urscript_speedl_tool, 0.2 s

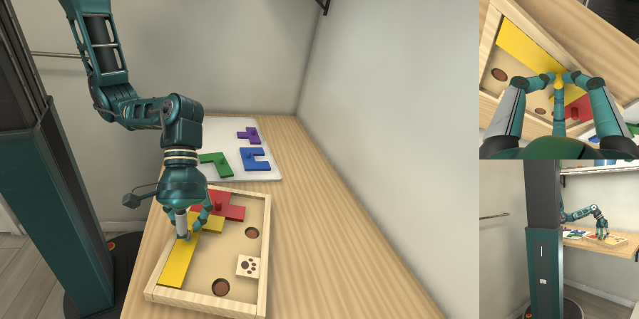R -75 408 326, 6 100 -5, -5 6 100, 13, tips 0 -16 152, 12 7 152, -13 8 152. Base. Camera 1319, 5 56 83, 100 -9 0

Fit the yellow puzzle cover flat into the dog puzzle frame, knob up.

speedl(in_tool([0.000, 0.000, 0.000, 0.00, 0.00, 0.00]), a=5)
rq_move(223)
set_thumb([0.000, -0.022, 0.006])
set_index([0.025, 0.017, 0.007])
set_middle([-0.025, 0.020, 0.008])
set_base([0.000, 0.000, 0.00])
